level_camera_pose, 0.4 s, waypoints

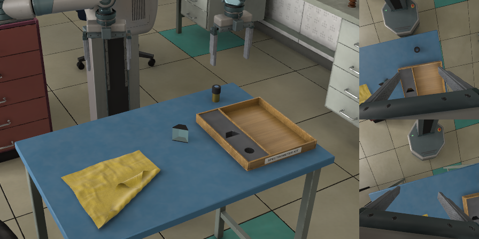R -232 834 1657, 0 100 1, 99 0 11, 128. L 199 822 1714, 0 100 0, 90 0 44, 128. Base. Camera 1893, 1 54 84, 100 -2 0
R442708664500600501599500511128 L550705679500600500590500544128 B500500500

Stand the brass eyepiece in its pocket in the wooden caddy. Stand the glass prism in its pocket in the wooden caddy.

R458716655500600500593500464128 L547716684500600500590500544128
